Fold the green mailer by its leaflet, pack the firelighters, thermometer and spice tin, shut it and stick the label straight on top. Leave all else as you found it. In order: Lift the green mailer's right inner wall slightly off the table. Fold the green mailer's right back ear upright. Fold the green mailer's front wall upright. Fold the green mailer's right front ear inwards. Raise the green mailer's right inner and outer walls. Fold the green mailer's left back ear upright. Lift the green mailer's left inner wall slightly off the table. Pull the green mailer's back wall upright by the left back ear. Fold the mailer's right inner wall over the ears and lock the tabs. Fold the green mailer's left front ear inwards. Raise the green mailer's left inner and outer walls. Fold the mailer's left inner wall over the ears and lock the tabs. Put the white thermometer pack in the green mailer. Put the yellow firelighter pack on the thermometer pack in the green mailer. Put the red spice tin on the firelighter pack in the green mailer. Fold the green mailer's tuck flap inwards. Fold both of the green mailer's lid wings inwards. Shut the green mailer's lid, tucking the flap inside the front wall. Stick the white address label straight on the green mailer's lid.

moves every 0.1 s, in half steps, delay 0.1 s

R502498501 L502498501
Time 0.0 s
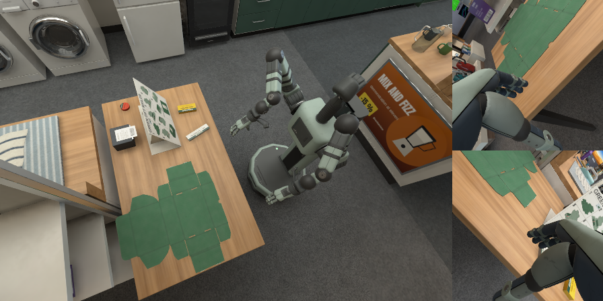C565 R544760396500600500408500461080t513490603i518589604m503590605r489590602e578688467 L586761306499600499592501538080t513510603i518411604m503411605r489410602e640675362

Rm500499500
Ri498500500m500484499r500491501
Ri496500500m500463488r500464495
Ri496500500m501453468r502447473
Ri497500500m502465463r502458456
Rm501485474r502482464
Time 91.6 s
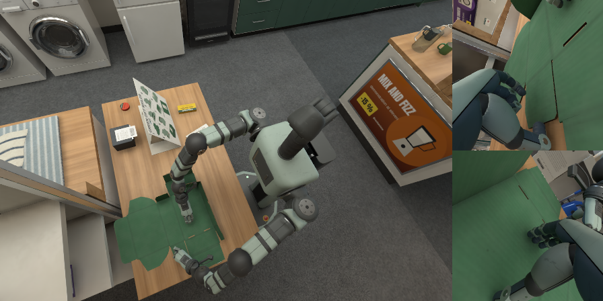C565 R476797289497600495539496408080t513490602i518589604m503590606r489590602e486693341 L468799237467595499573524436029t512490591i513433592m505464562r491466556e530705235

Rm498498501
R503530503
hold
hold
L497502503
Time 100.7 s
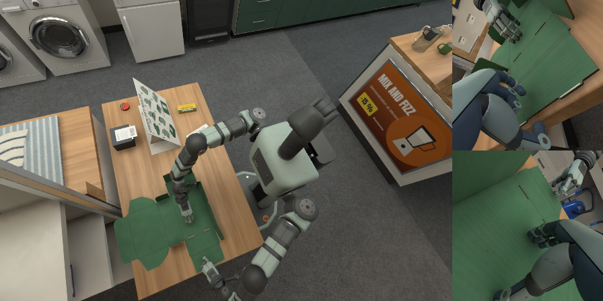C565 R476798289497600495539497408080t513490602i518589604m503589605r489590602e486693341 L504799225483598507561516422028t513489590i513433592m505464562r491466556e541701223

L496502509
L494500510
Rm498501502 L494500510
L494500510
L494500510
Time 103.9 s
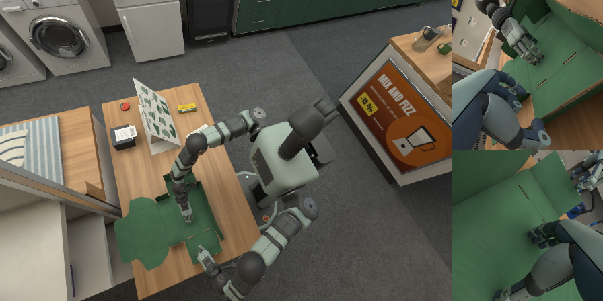C565 R476797289497600495539497408080t513491603i518589604m503590605r489590602e486693341 L498782238483598507561516422025t513487590i513433592m505464562r491466556e534682233

L496484499
Rm498503501 L482476501499504502500t500502501
L461482510495508502500t499502501
L444492521488512502500
L436496524488512504500t499500500
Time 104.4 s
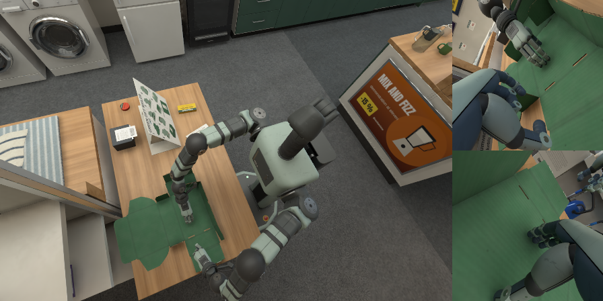C565 R476797289497600495539497408080t513491603i518589604m503590605r489590602e486693341 L493778240483598505558515420028t514489591i513433592m505464562r491466556e534680235

L436496524488512504500
L439498523488512504500
Rm498502501 L437498522488512504500
L437496522488512504500
L437496522487514506500
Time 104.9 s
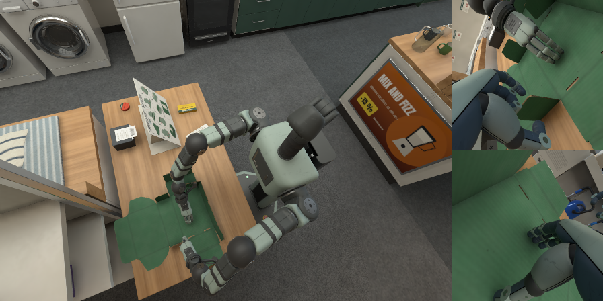C565 R476798289497600495539497408080t513491603i518589604m503590605r489590602e486693341 L474777246479598495547506412027t513488591i513433592m505464562r491466556e526681245

L439498523487514506500
L449498519490510503500
L473498509
hold
Rt501502500
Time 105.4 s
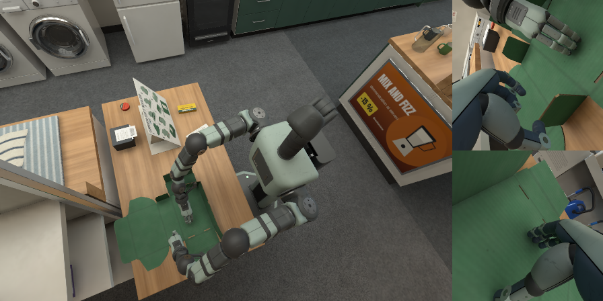C565 R476798289497600496539497408080t513491603i518589604m504590605r489590602e486693341 L464776250477597490540500408027t513488591i513433592m505464562r491466556e523683250

hold
Rm497501501 L499502497
hold
hold
hold
hold
hold
hold
hold
hold
Rm498500502
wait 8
Rm497499502
Rm497499503
hold
hold
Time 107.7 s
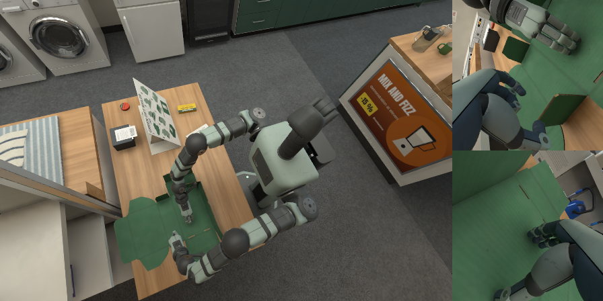C565 R476797289497600495539497408080t513491602i518589604m503590605r489590602e486693341 L465776250476597490540500408027t513488591i513433592m505464562r491466556e523683250

hold
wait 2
Lt500501502i500498503m500500503
Lt501506509i500491510m499499515r500501509
Lt501514513i502484513m498483534r499496529
Rm498499501 Lt499519510i503482508m498458538r498468544
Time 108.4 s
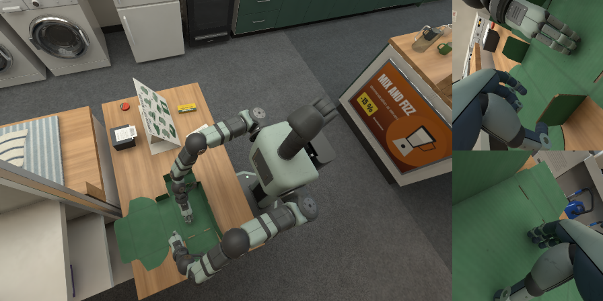C565 R476797289497600495539496408080t513491602i518589604m503590606r489590602e486693341 L465776250476597490540500408040t514495600i513422602m504462580r492468568e523683250

Lt500515504i504491503m499450526r497446535
Lt499508499i503496499m500469509r498456516
Lm500482500r501473501
Lr501488498
Lm500495499
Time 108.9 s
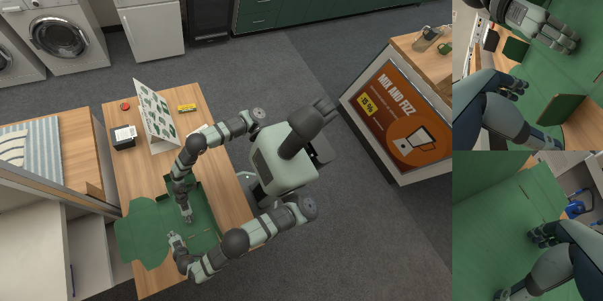C565 R476798289497600495539497408080t513491602i518589604m503590605r489590602e486693341 L465776250477597490540500408080t513510603i517414605m503413606r489415603e523683250

hold
hold
L499506497t500495502i500499500m500501500r500501500
L499508497t500490502i500503500m500505500r500504500
L499510497t500491501m500505500r500505500
L499510497i500504500m500505500r500505500
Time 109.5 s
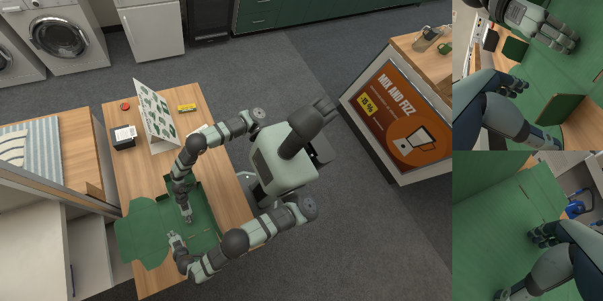C565 R476798289497600495539497408080t513491602i518589604m503590605r489590602e486693341 L465777250477597490540500408076t513504605i517416606m503413605r490413602e523684250

L499510497501500498500t500497500i500504500m500505500r500505500
L499510497t500496500i500504500m500505500r500505500
L499510497t500495500i500504500m500505500r500505500
L499510497i500504500m500505500r500505500
L499510497501500498500t500496500i500504500m500505500r500505500
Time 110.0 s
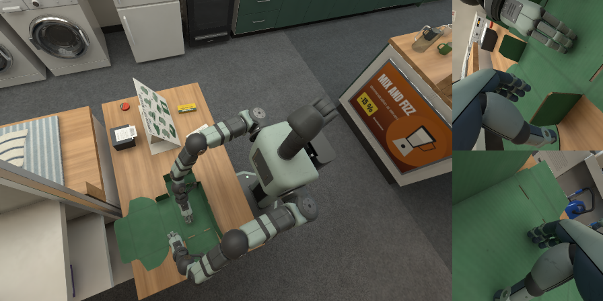C565 R476798289497600495539497408080t513491602i518589604m503590605r489590602e486693341 L465779250477597490540500408063t513497605i517422606m503420605r490420602e523686249

Rm498498502 L499510497t500496500i500504500m500505500r500505500
L499508497t500496500i500504500m500505500r500505500
L499510497t500496500i500504500m500505500r500505500
L499510497501500498500t500496500i500504500m500505500r500505500
L499510497t500496500i500504500m500505500r500505500
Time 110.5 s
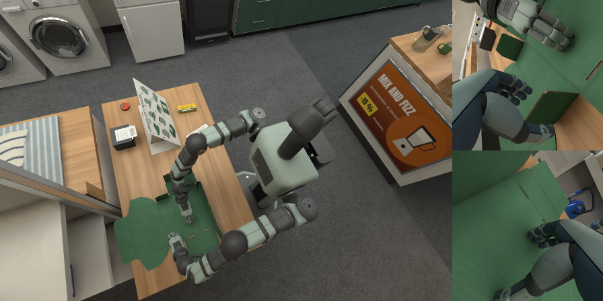C565 R476798289497600495539497408080t513491602i518589604m503590605r489590602e486693341 L464782250478597491540500408049t513491605i517429606m503429605r490429602e523688248

L499510497t500496500i501504500m500505500r500505500
L501510498t500496500i501505500m500505500r500505500
L501510498t500496500i500505500m500505500r500505500
Rm498498503 L499510497501500498500t500496500i500505500m500505500r500505500
L499510497t500496500i500506500m500505500r500505500
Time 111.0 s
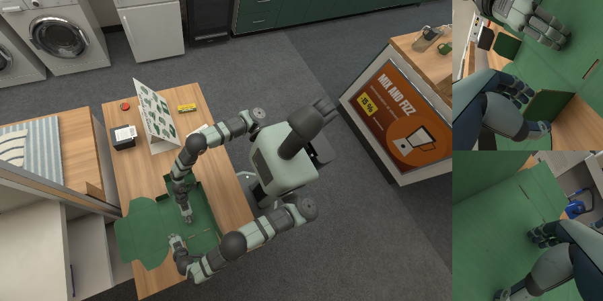C565 R476798289497600495539497408080t513491602i518589604m503590605r489590602e486693341 L465784249479597491540500408036t513485605i518436606m503437605r490436602e523690248

L499510497501500498500t500496500i500506500m500505500r500505500
L499508497t500496500i500506500m500505500r500505500
L499508497t500495500i500506500m500505500r500505500
Lt500495500i500506500m500505500r500505500
L498504499t500495500i500506500m500505500r500505500
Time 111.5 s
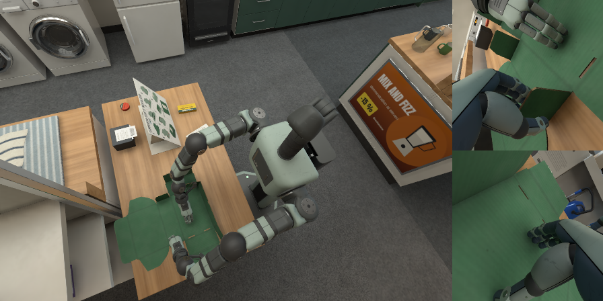C565 R476797289497600495539496408080t513491602i518589604m503590606r489590602e486693341 L465786249480598491540500408022t513479605i518445606m503444605r490444602e523692247

Rm497498502 Lt500495500i500506500m500505500r500505500
Lt500495500i500506500m500505500r500505500
L500502500t500495500i500507500m500505500r500505500
Lt500495500i500507500m500505500r500505500
Rm497498501 Lt500495500m500505500r500505500
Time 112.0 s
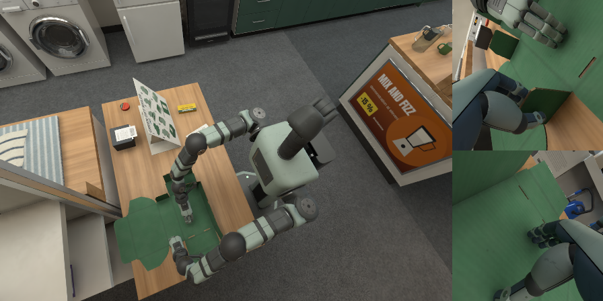C565 R476797289497600495539496408080t513491602i518589604m503590606r489590602e486693341 L464786249480598491540500408008t513473605i518453606m503451605r490451602e523692248

L498502499t500494500m500505500r500505500
Lt500493498i499506498m500501499r500505500
Rm498498502 Lt502480491i499512495m500504497r500506500
L498502499t504470483i498519490m500507495
Lt504467481i496521489r501506497
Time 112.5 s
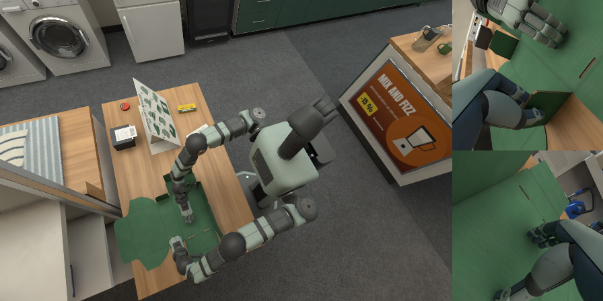C565 R476798289497600495539497408080t513491602i518589604m503590605r489590602e486693341 L464786250480598491540500408000t513469605i520458605m503457604r489459603e523693248

L500500500t504466481m501507497r502507496
Li496521488
hold
Rt502503500 L500500500r501506497
L509494504499500504500
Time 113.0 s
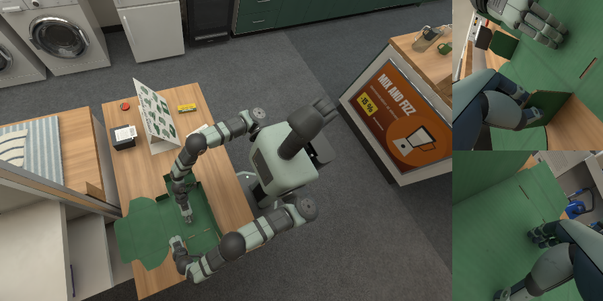C565 R476798289497600495539497408080t513491602i518589604m503590605r489590602e486693341 L464786250480598491540500408000t513468604i518459605m504458604r490459603e522692248

L520490508496500509500
L530488512496500511500
Rt501503501 L534488512496500511500
Rm497498503 L536492512496500511500
L535494514496498511500
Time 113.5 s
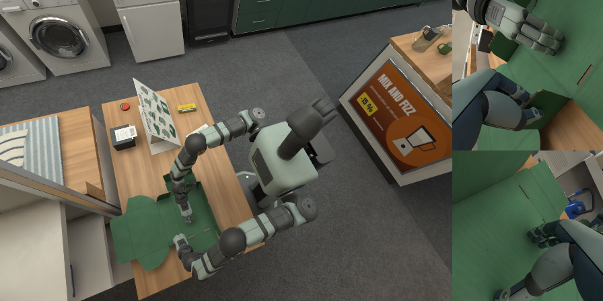C565 R476798289497600495539497408080t513491602i518589604m504590605r489590602e486692341 L468784252472595488540500408000t513469604i518459605m504459604r490459602e522685251

L537498515496498509500
L537502515496500509500
Rm496498502 L539506516496500509500
L537510515496500509500t507465480i497519489
L537514515496500509500
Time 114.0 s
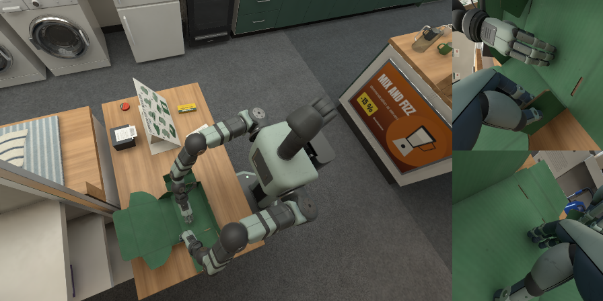C565 R476797289497600495540497408080t513491602i518589604m504590605r489590602e486692341 L475783255461590483540500408000t511469604i518460605m504459604r490459602e522680254

L536518512496498509500
Rm495497502 L536522512497498507500
L534526512497500507500
L530528510496500509500t510465480i497519490m500505497
L527528507497498507500
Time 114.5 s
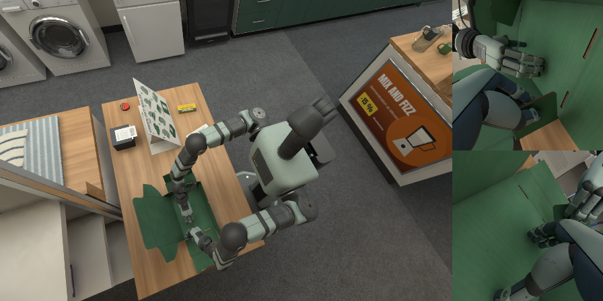C565 R476797289497600495540497408080t513491602i518589604m503590605r489590602e486693341 L483787258450584478539500408000t510469604i518460605m504459604r490459603e522684253

L520524504499498504500
Rt502502500
L507510499501500496500
Rm496497501
Rm496496501 Lt511465480m501505498r501507496
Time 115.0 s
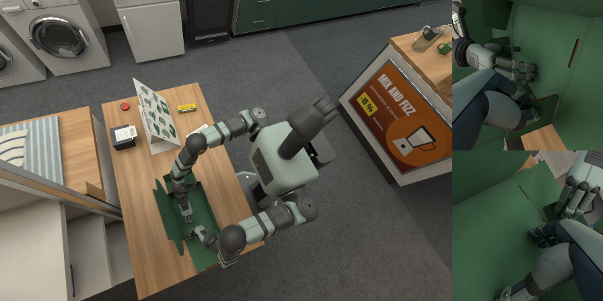C565 R476798289497600495540497408080t513491602i518589604m503590605r489590602e486693341 L485789259446581476540500408000t510469604i518460605m503458603r490458603e521686253

hold
Rt503502501 L506516500
L506532500
Rt503503501m496496503 L505534498t512465479r500505497
hold
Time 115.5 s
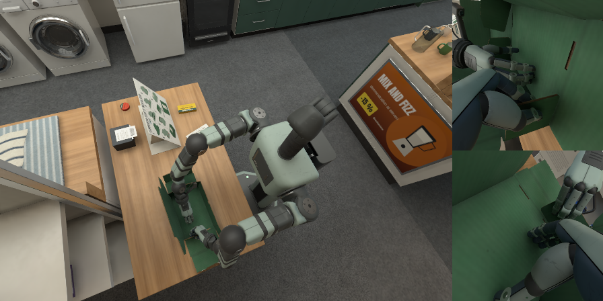C565 R477798289497600496540497408080t512491602i518589604m503590604r489590602e487693341 L486791260446581477540500408000t511469604i518460605m504458604r490458602e521688252

Rm497496503 Lt506466481i497520488m500507496r500504498
R499532504t504502500
hold
L500520496
Rm498496502 L500522496
L500526496
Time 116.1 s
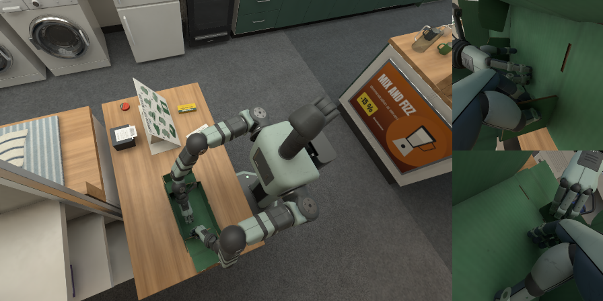C565 R477798289497600495540497408080t512491602i518589604m503590605r489590602e486693341 L486792260446581476540500408000t509468604i518460605m505458603r489458602e521689252

Rm498496503
R500504504507502499500t501512503i500492501m500495501r500497500
R501456507504500500500i500491501m500492500r500493500
R501414503501498503500t499509502i500492501m501488500r500490500 L500524494
R506396500i500494500m501490499r500490500
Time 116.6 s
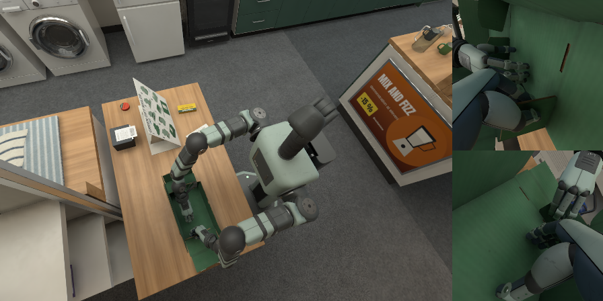C565 R476792290497600496540498408069t514501604i518581605m503584605r489585602e488684341 L486792260447581477540500408000t509469604i517460605m505459603r489458602e521689252

R527414509t500512500i500492501m501499500
R553444519503498499500t500498500i500499500m501500500r500500499
R575468528t500497500i500499500m500499500r500499500e526440506
R586480532502498501500t500495500i500501500m500496500e521448513 L500524494
R589490536e520460508
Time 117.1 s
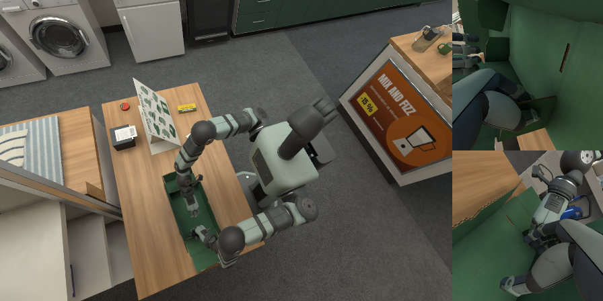C565 R489775295496600497541499409061t513503605i518576605m504578605r489578602e495665343 L486792260447581477540500408000t509469604i517460605m505459603r489458602e521689252

R590502538e518476499
R585512536e511490494
R581518535e497502501
R559540526e474532507
R531570514
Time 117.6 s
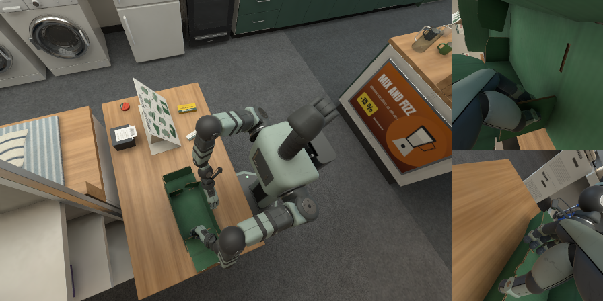C565 R511777305495600497542500409060t513503605i518576606m504576605r489577602e495664343 L486792260446581477540501408000t509468604i517460605m505459603r489458602e521689252

R504570501
R485538494
R477510488 L502524494
R475500488
R475500488
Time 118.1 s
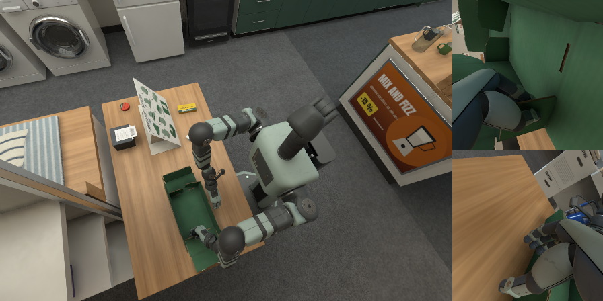C565 R511787305495600497542499409060t513503605i518576606m504576605r489577602e491673342 L486792260446581477540500408000t509468604i517460605m505459603r489458602e521689252

R475500488
R480500492
R487502495
R502488501
R517464507
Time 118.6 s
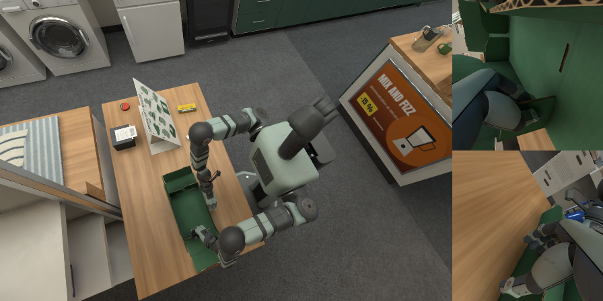C565 R506787303495600497542499409060t513503605i518576606m504576605r490577602e491674342 L486792260446581477540500408000t508468604i517460605m505459603r489458602e521689252

R517444511
R503436514
R487434516
R480434518
R461444521498506499500
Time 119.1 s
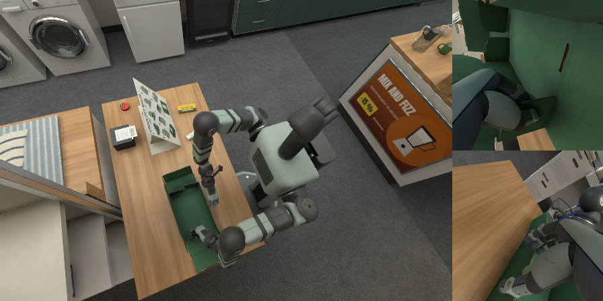C565 R507772307495600497542499409060t513503605i518576606m504576605r489577602e497657349 L486792260446581477540500408000t508468604i517460605m505459603r489458602e521689252

R434462530493516497500
R414478537486522497500
R406482540486524499500
R407482538486524499500
R407480538486526499500
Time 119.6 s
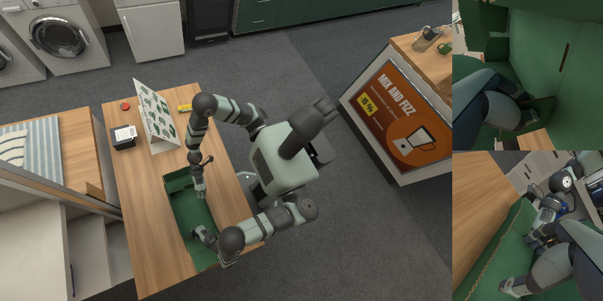C565 R490763314495599490529491405060t513503605i518576606m504576605r489577602e493655364 L486792260446581477540500408000t508469604i517460605m505459603r489458602e521689252

R413484540484526498500
R419486545483526500500
R430490556483526500500
R445494566480526501500
R457498571478528502500
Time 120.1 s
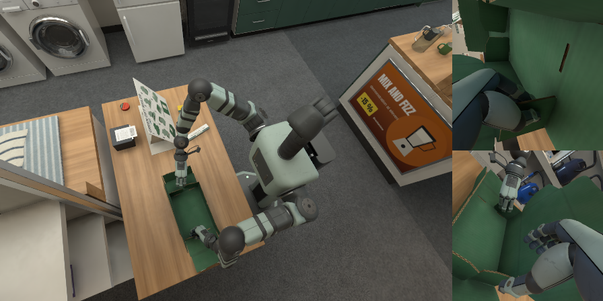C565 R466758327492596474503475403060t513503605i518576606m504576605r489577602e488660388 L486792260446581477540500408000t508468604i517460605m505459603r489458602e521689252

R458500574476528501500
R461504571476526501500
R464514563476526501500
R473538547475520503500
R484570530471510508500
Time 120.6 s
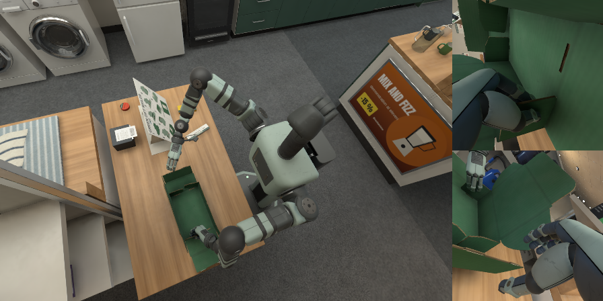C565 R455760345483588456481454414060t513503605i518576606m504576605r489577602e487674409 L486792260446581477540500408000t508469604i517460605m505459603r489458602e521689252

R493588517470502510500
R497588512470502510500
R499580508473502509500
R502550505
R502522501
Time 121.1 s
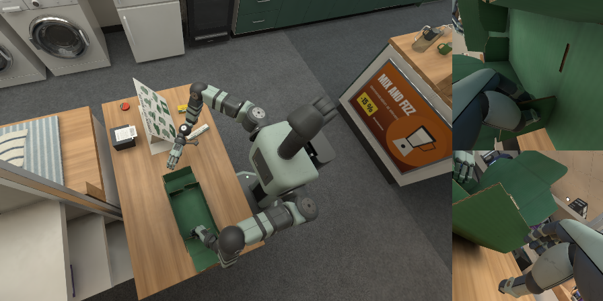C565 R453778349476574437482433428060t513503605i518576606m504576605r489577602e485703415 L486792260446581477540500408000t508469604i517460605m505459603r489458602e521689252

R501502496500500500500
hold
R502500494
R508496480496498500500e503506503
R515492463493496501500e503510503
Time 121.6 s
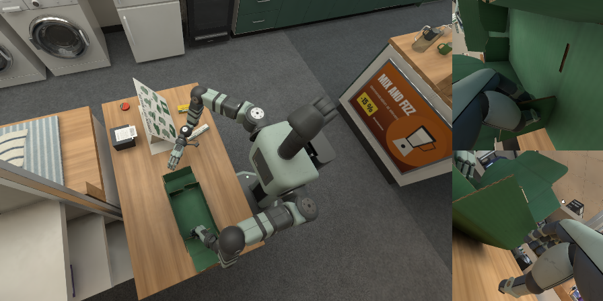C565 R454781349475572436483431429060t513503605i518576606m504576605r489577602e485707415 L486792260446581477540500408000t508469604i517460605m505459603r489458602e521689252

R518490455492494503500
R521488452493490501500
R521484452497482501500
R520482456502474501500
R520484456502468501500
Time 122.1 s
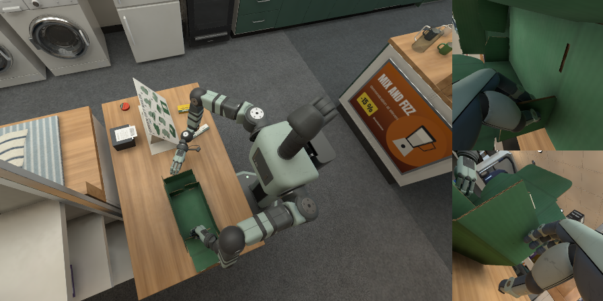C565 R459777338480568429491427432058t513503605i516572606m504576605r489577602e483707411 L486792260447581477540500408000t508469604i517460604m505459603r489458602e521689252

R523490449502464501500i502507500
R525496443504462500500i503512500m500501500
R523498438506462500500i503516500
R523502438508462501500i503518499m500505501 L505522504
R522508440512464503500i504520499
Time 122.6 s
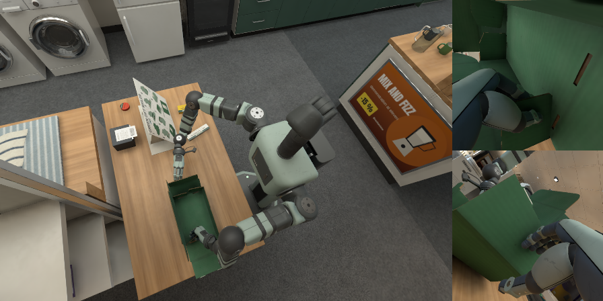C565 R464774328502569428513428432053t513503605i517565605m503571604r489577602e479706401 L485793258447581475541499409000t511472605i517459605m505462601r490462600e521689251

R519516436517466505500i503521498m500508501 L509522510
R519522432523470507500i503522497m501510501
R515528435529474509500i501522497 L506520517
R513532445532480511500i501521497m500512501 L504518523t496459479i498514492m500500501
R512530460533490515500i500519497m499512501 L501514524
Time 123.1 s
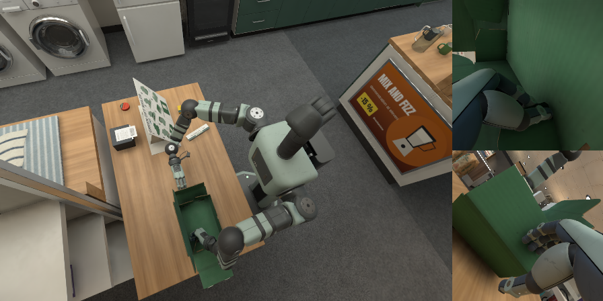C565 R467778319515578440533438429057t513503605i520573605m504571605r490576602e477704390 L486795256448581473542497409000t524476606i517466602m504465600r490462600e521690251

R510526470531498519500i499515497m499509501 L501516520
R503522497527504524500i498498501m500498500 L502516505
R502522505520506525500i498487503m500495499 L502518505
R499526504519506529500i499480505m500495499 L500520504
R495532502520506530500i500473506
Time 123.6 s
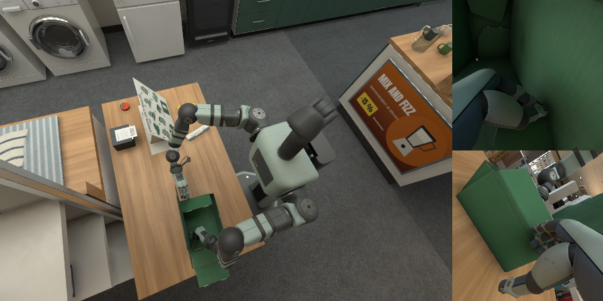C565 R469783315500591458544462419073t513502605i516599599m504578605r489576602e476691377 L486795258448582475541498409000t522470605i518460605m504465601r490462600e521691252

R490536498522508530500i501467507
R487542495522508532500i502462507
R487550495516510535500i502455508
R487558495514510534500i502449507
R494504493501500498500i503444506 L494506493501500498500
